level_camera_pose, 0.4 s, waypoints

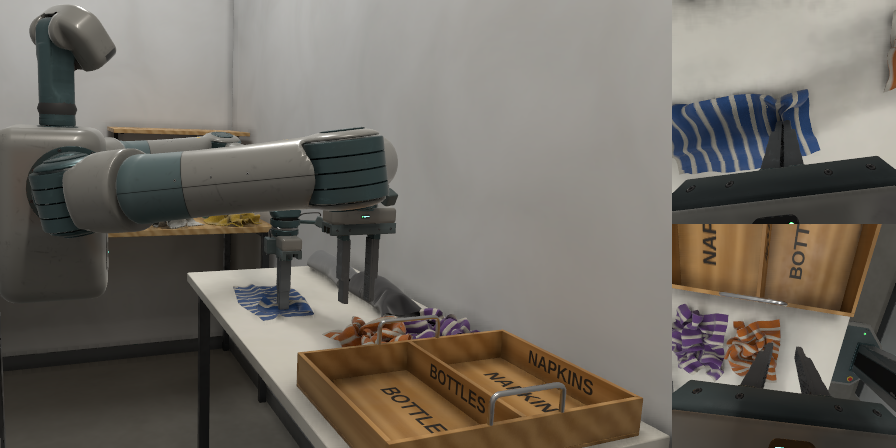R 49 317 1162, 0 100 0, -92 0 -40, 41. L -109 426 1465, 0 100 -1, 35 -1 -94, 2. Base. Camera 445, 1 16 99, 100 -4 0
R512579541500600500408500460041 L473607616500600499535499406002 B500500500

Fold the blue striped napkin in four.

L473608616500600500535500406000
